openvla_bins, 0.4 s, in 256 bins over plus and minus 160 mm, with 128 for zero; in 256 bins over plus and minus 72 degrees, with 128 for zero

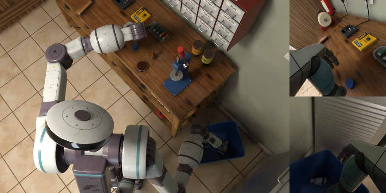R 518 316 1832, 32 13 94, 66 68 -32, 90, tips 22 3 153, 30 113 155, 6 113 154. L -75 -376 1611, 7 33 94, 60 74 -30, 70, tips 21 -12 153, 30 -103 154, 5 -103 154. Camera 2307, -6 -33 -94

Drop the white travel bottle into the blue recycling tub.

done
